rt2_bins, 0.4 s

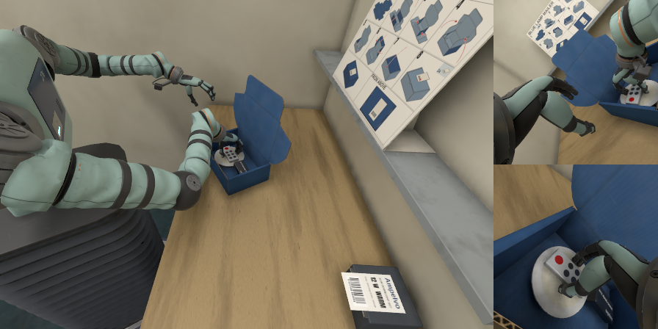R 524 44 835, 0 0 -100, 100 0 0, 49, tips 12 8 104, 18 69 106, 3 69 105. L 490 201 993, 35 -25 -90, -74 52 -43, 61, tips 13 -2 104, 17 -76 105, 3 -76 105. Base. Camera 238 -569 1405, 37 63 -68, 87 -48 3

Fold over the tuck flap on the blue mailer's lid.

0 128 129 141 128 128 128 98 128 128 128 128 128 128 128 128 128 128 128 128 128 128 128 59 128 128 128 128 128 128 128 128 128 128 128 128
